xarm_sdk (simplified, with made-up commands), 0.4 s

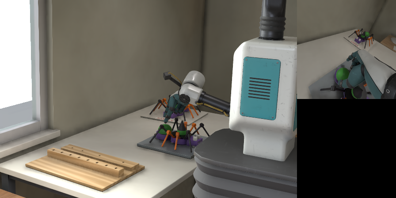R 496 -476 103, 38 18 -91, 44 -90 0, 48, tips 15 5 124, 15 92 126, 6 44 74, -10 41 66, -22 39 60. Base. Camera -299 1294 663, 43 -87 -24, -89 -45 3
arm.set_servo_cartesian([495.7, -475.6, 103.0, 179.7, -24.9, 26.1])
arm.set_gripper_position(424)
arm.move_thumb(14.8, 5.1, 124.4)
arm.move_index(15.1, 92.2, 125.8)
arm.move_middle(5.9, 43.7, 74.2)
arm.move_ring(-10.3, 40.5, 66.4)
arm.move_little(-21.8, 38.7, 59.9)
base.move(0.0, 0.0, 0.0)

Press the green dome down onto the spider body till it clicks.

arm.set_servo_cartesian([495.8, -475.6, 87.9, 180.2, -25.0, 25.9])
arm.set_gripper_position(382)
arm.move_thumb(15.2, 9.9, 124.5)
arm.move_index(15.3, 87.5, 125.8)
arm.move_middle(5.9, 43.7, 74.1)
arm.move_ring(-10.3, 40.5, 65.5)
arm.move_little(-21.5, 38.8, 59.9)
